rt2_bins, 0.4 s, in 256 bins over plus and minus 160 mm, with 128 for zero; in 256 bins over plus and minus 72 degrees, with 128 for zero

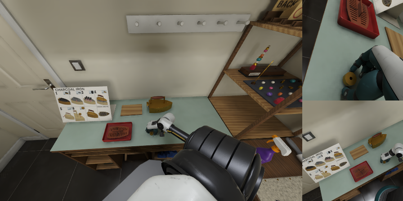R 326 -301 17, -4 6 -100, 84 54 0, 23, tips 15 21 124, 15 73 126, 7 44 74, -10 40 66, -22 39 59. Base. Camera 50 -58 762, 53 -46 -72, -66 -75 0

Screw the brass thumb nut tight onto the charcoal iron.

0 128 128 128 128 128 128 226 128 132 128 128 122 128 128 128 128 128 128 128 128 128 128 128 128 128
